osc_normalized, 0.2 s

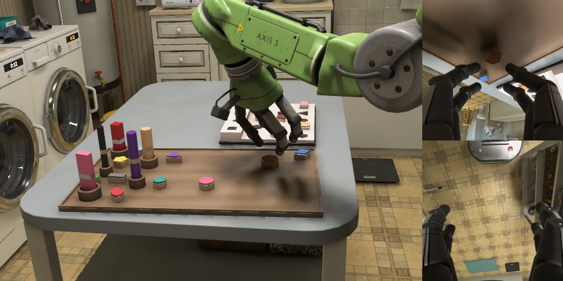R 388 -28 127, 0 0 -100, 0 100 0, 126, tips 18 -74 147, 18 74 147, -18 74 147, -18 -74 147. L 324 435 58, 35 -24 -91, 55 83 0, 37, tips 19 27 147, 18 -26 146, -18 -27 147, -18 26 147. Base. Camera -523 235 401, 87 33 -37, 34 -94 -5

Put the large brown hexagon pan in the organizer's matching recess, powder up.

[0.000, 0.000, 0.000, 0.000, 0.000, 0.000, -1.00, 0.000, 0.000, 0.000, 0.000, 0.000, 0.000, 0.000, 0.000, 0.000, 0.000, 0.000, 0.000, 0.001, 0.000, -0.050, -0.001, 0.000, -0.007, 0.41, 0.000, 0.000, 0.000, 0.000, 0.000, 0.000, 0.000, 0.000, 0.000, 0.000, 0.000, 0.000, 0.000, 0.000, 0.000]
